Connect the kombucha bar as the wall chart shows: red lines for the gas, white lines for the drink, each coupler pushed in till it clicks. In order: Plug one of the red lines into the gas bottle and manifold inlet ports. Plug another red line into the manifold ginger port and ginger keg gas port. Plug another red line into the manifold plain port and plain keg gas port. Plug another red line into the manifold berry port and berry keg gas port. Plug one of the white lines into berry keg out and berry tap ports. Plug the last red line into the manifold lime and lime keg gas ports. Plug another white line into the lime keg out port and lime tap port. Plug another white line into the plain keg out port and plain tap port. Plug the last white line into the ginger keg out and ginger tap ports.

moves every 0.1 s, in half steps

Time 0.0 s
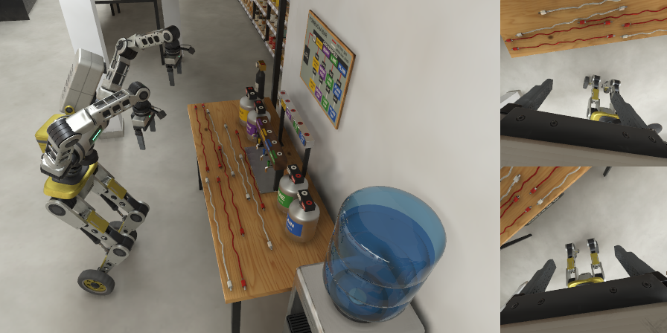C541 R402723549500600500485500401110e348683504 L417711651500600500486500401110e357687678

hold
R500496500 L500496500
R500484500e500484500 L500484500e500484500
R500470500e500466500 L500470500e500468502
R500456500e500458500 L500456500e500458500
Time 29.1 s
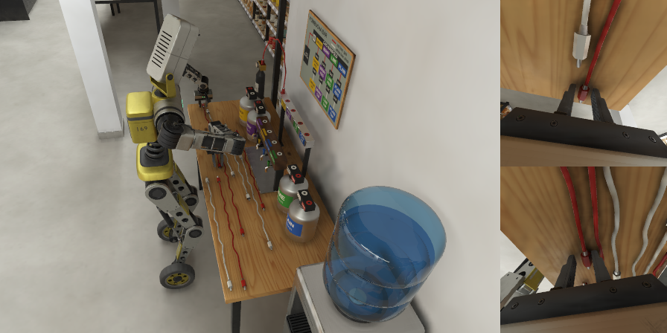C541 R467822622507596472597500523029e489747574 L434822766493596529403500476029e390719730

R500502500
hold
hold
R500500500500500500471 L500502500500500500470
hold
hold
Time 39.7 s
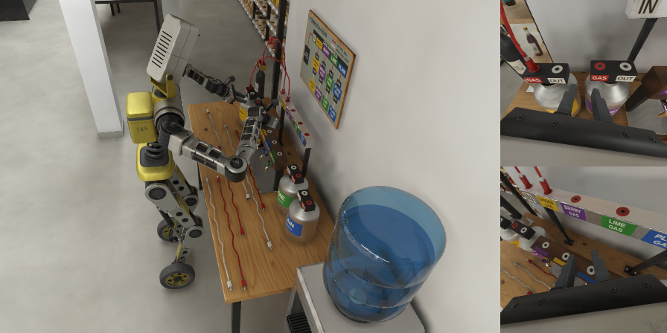C541 R536748610546569556579497439029e492729515 L502768700581553527515526405029e401729730

R471526388472492522500 L506516430511522523500
R471526388472490522500 L504518431513522524500
R473526389474490523500 L503518433513522526500
R474528391475490521500e459480447 L501518433511522525500e561524484
R474530391476488517500 L496520431511520523500
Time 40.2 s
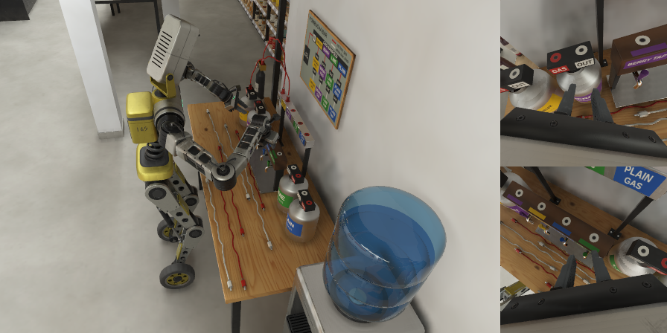C541 R529755580526588540585499447029e481724499 L503773681571568517487537408029e416738727

R474534391479486511500 L487524431511520523500
R476540394479486510500 L481526430511520523500
R477542396480486506500 L476528429511520523500
R477544398481484504500 L473530430509520523500
R477544398483482504500 L473530430509520523500
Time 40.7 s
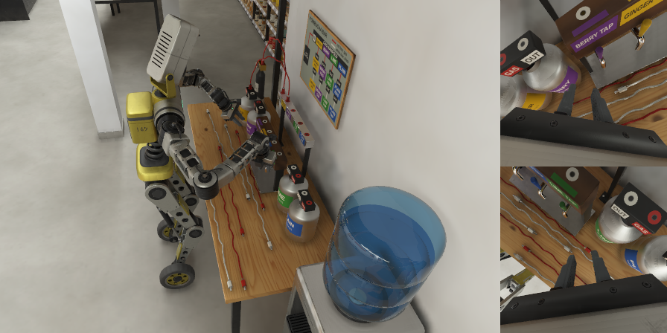C541 R522766551516595526592495460029e466722486 L497780661557581512462540417029e431746719

R479544398483482504500 L473532430511520523500
R479544397483484504500 L473532430511520523500e558518452
R477544396483484504500 L471530432511520523500
R477544396481484502500 L471528432511520523500
R479544397481482502500 L471528430511520525500
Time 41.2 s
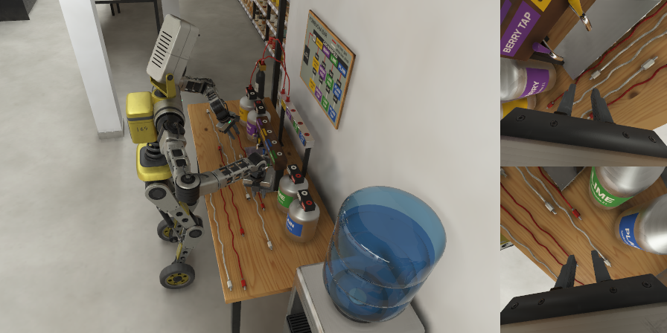C541 R516778523510599512597493476029e451718478 L489789642540591512438537431029e447752705

R479542398483482504500 L471530432509520525500e548514437
R479542398483484504500 L471530432509520523500e551496442
R479542397483484502500 L473528432511520523500e557480439
R479542397483482502500 L473528432511520523500e556472435
R479542397481482504500 L471528432509520523500e551470432
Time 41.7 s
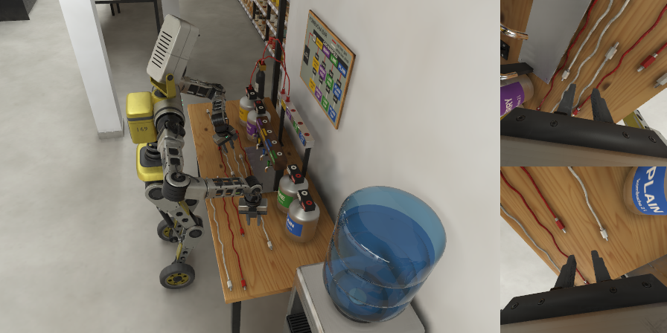C541 R510790494506600497600494494029e442714475 L481797623522596516419527448029e461750688

R479542397481484504500 L470528434509520523500e545472428
R479542397483484502500 L470526434511520523500e537482422
R479542397483484502500 L473526432509520525500e527486418
R479540398481484502500 L473526432509520525500e519490418
R481540399481484502500 L472526434509520523500
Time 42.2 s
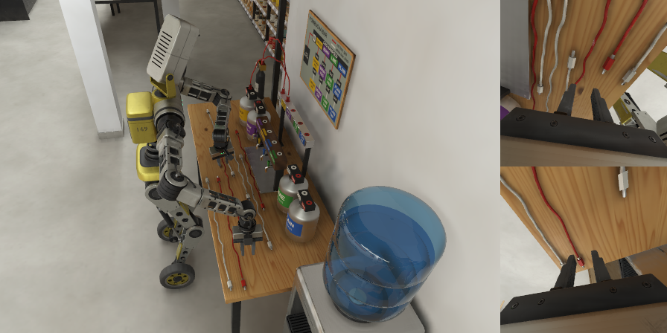C541 R505802466505598481599497511029e439713475 L474804604504597523406511467029e471745666

R481538405483484502500 L475524441510518521500
R484534420487486503500 L477522447508516518500
R489524442489490502500 L482516461505512514500
R494514464494494501500 L489508475503508507500
R496506483496498501500 L494504488501504502500
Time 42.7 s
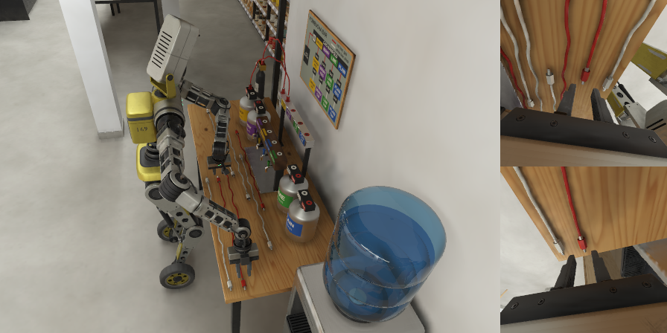C541 R502809449506596472598500521029e440714475 L469809593494596529402500479029e470747649

hold
R500500500
hold
hold
R500508500 L502508500
R500520500500498500500 L502520500
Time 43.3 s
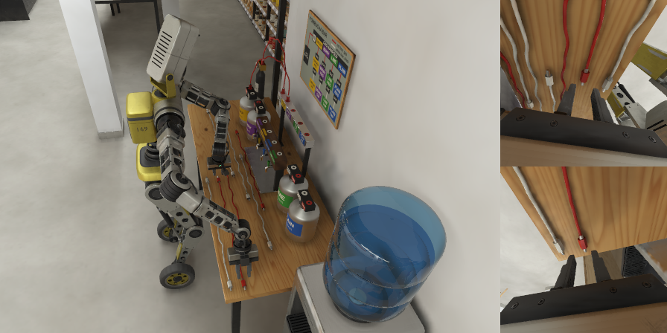C541 R501810448506596472598500521029e441715475 L469810593494596529402500479029e469748649

R500536500 L502536500
R500548498 L502548500500498500500
R500548498 L500548500
R500538500 L500538500
R502524500 L500526500
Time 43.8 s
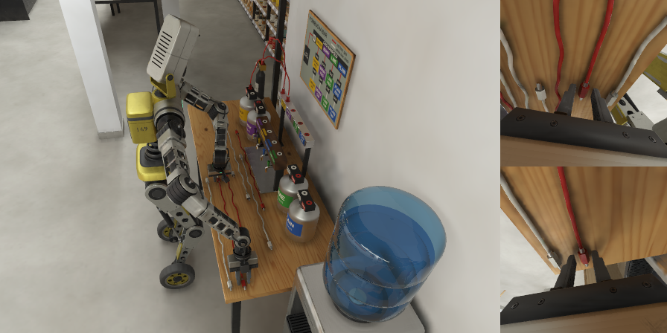C541 R502821448506596472598500521029e446720477 L469821593494595529402500478029e467752648

R500514500 L500514500498500500500
hold
R500502500 L500502500
hold
hold
R500500500500500498471 L500502500500500500471
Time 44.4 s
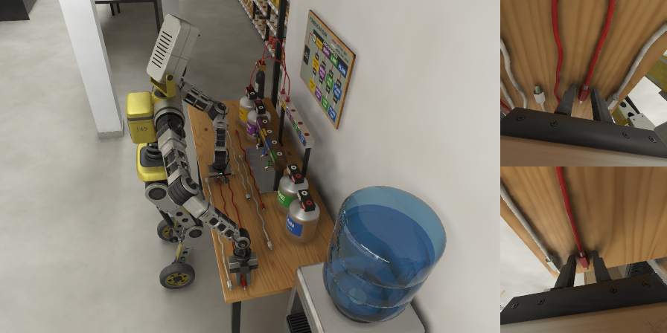C541 R502822448506596472598500522029e447721477 L469822593494596528402500478029e466753648

hold
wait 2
L500500500
R500494500 L500494500
R500484500 L500486500
R503470503502502499500 L504470499498498500500
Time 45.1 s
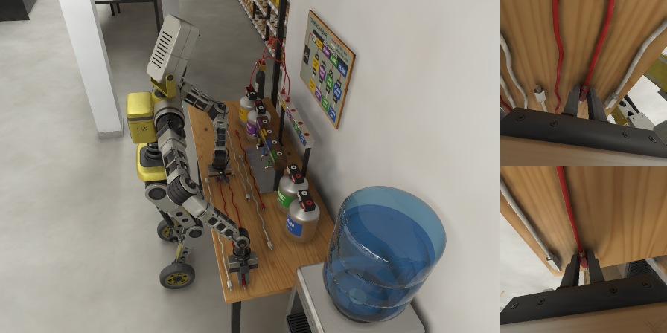C541 R502821448507596472598499522016e446720477 L469821593494596528402500478016e467753648

R507458506505504497500 L510456500497498497500
R516452510510510494500 L521446505491496494500
R523450516514516491500 L533442508487494493500e518468537
R530452519518520486500 L543444510482492490500e518466545
R536456521523522483500 L547446509478490487500
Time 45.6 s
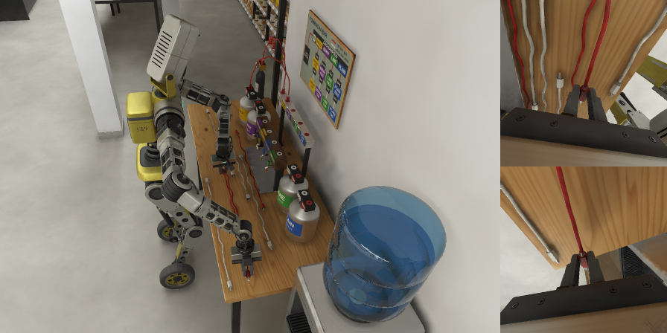C541 R507808452512597481599490510016e441715475 L476807594499598518404504473016e471746656

R538458521524524483500 L551446512478490487500
R540458522523524483500 L551446512478490487500
R538458521523524483500 L551446512478490487500
R539458519523524483500 L551446510478490487500
R539458519523526483500 L551446512478490487500
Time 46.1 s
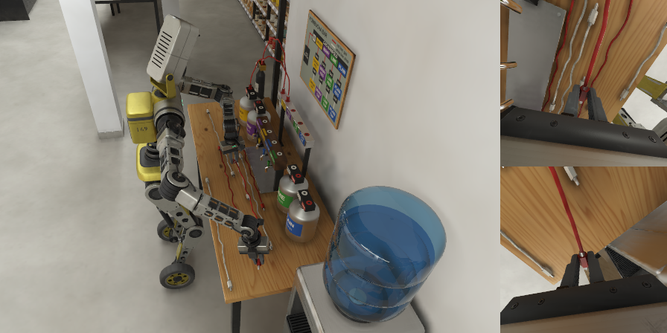C541 R516798457524597497596476486016e440713475 L489793597510600500407509464016e472740670

R540458522523526483500 L553446512477490484500
R541456520523524483500 L553446512477490484500
R541456520525524481500 L551444512478490487500
R541456520525524481500 L553444510478490487500
R539456519523524483500e492504498 L553444510477490484500
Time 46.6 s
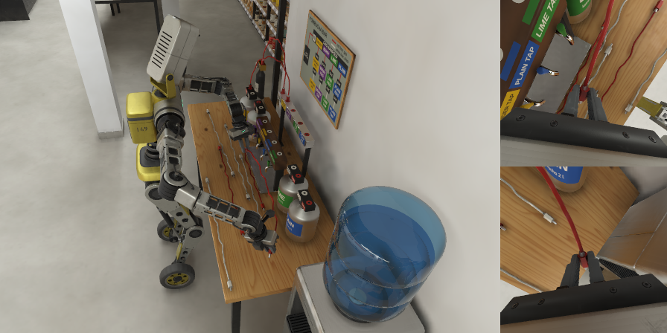C541 R528785463542590512583467455016e439713475 L504776601525594479413512451016e470736681

R540456522523524483500 L551446512477490484500
R540456524523524483500 L551446510477492486500e491486529
R538456523523524483500 L553446508478490487500e493486523
R538456523523524483500 L553446508478490487500
R540458524523526483500 L552446508477490484500
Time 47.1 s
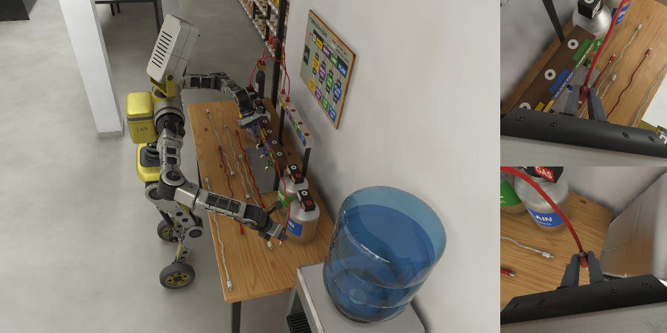C541 R539772469560578518564468430016e438713475 L519761604540584463420512441016e468733688

R540456524523526481500 L551446510477490484500
R538456523523524481500 L552446508477490486500
R538456523524524483500 L552446508477490486500
R540456524524524483500 L551446510479490485500
R538456523523524483500 L551444510479490485500
